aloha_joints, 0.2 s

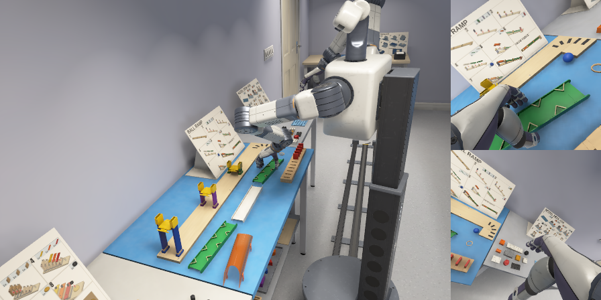R joints -7 146 -40 123 61 9 70, 409 -473 334, 0 0 -100, 100 0 0, 96, tips 15 -12 123, 21 106 124, 4 106 125, -13 107 122, -28 104 102. L joints 73 4 -124 93 -154 67 -55, 467 -68 33, 1 -12 -99, -100 -4 0, 67, tips 15 -6 124, 20 -88 125, 4 -88 125, -12 -89 122, -28 -91 109. Torso joints 790. Base. Camera -291 1254 842, 56 -71 -42, -81 -58 -9
[1.274, 0.073, -2.157, 1.625, -2.682, 1.173, -0.964, 0.70, 0.015, -0.006, 0.124, 0.020, -0.088, 0.125, 0.004, -0.088, 0.125, -0.012, -0.089, 0.122, -0.028, -0.091, 0.109, -0.120, 2.549, -0.696, 2.140, 1.056, 0.157, 1.218, 1.00, 0.015, -0.012, 0.123, 0.021, 0.106, 0.124, 0.004, 0.106, 0.125, -0.013, 0.107, 0.122, -0.028, 0.104, 0.102, 0.790, 0.000, 0.000, 0.000]

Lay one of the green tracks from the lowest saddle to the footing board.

[1.249, 0.065, -2.168, 1.590, -2.701, 1.153, -0.960, 0.70, 0.015, -0.006, 0.124, 0.020, -0.088, 0.125, 0.004, -0.088, 0.125, -0.012, -0.089, 0.122, -0.028, -0.091, 0.109, -0.119, 2.549, -0.696, 2.141, 1.056, 0.157, 1.217, 1.00, 0.015, -0.012, 0.123, 0.021, 0.106, 0.124, 0.004, 0.106, 0.125, -0.013, 0.107, 0.122, -0.028, 0.104, 0.102, 0.791, 0.000, 0.000, 0.000]
